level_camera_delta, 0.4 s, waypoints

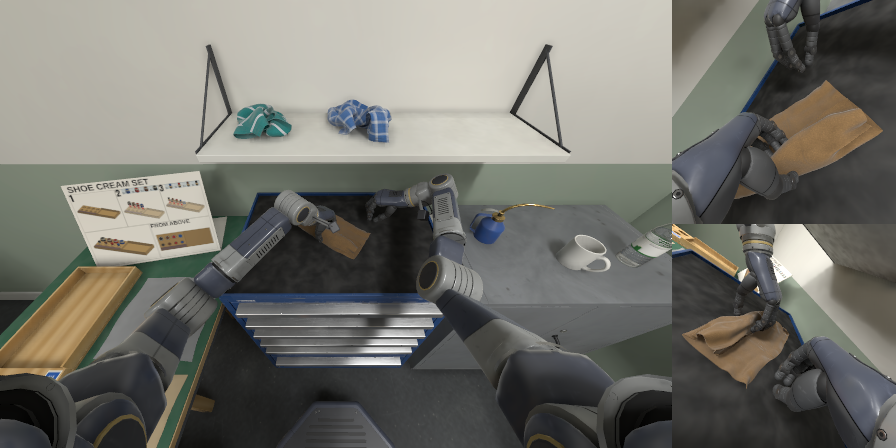R 130 542 556, -33 94 10, -88 -35 32, 5, tips 15 37 124, 21 57 126, 4 57 125, -12 57 122, -28 59 109. L -37 565 501, -2 100 4, -52 2 -86, 38, tips 14 -22 124, 21 -75 126, 4 -74 125, -13 -68 122, -28 -70 109. Base. Head 0 46. Camera 1549, 0 72 70, 100 0 0

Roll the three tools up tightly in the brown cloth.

R500500500500500500501t500500500i500500500m500500501r500500500l500501500 L499503499499500500481t502489498i500507499m500504499l500500500 B500500500
